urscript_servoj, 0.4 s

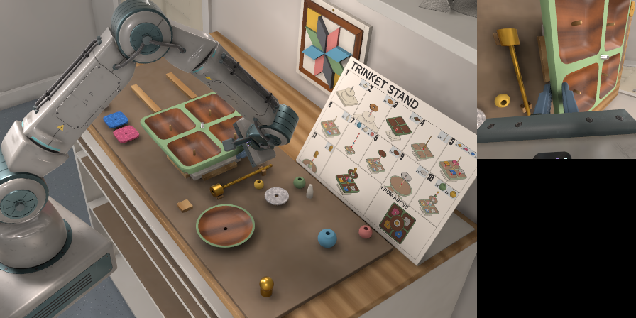R joints 21 43 -15 98 54 68 -51, 558 -142 89, 18 63 -76, 21 73 66, 17. Torso joints 564. Base. Camera -283 -845 995, 58 49 -65, 64 -77 0
servoj([0.3692, 0.7507, -0.2541, 1.7043, 0.9367, 1.1948, -0.8843])
rq_move(216)
set_torso([0.564])
set_base([0.000, 0.000, 0.0000])

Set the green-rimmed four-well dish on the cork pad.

servoj([0.3730, 0.7500, -0.2508, 1.7072, 0.9423, 1.1954, -0.8916])
rq_move(181)
set_base([0.000, 0.000, 0.0003])
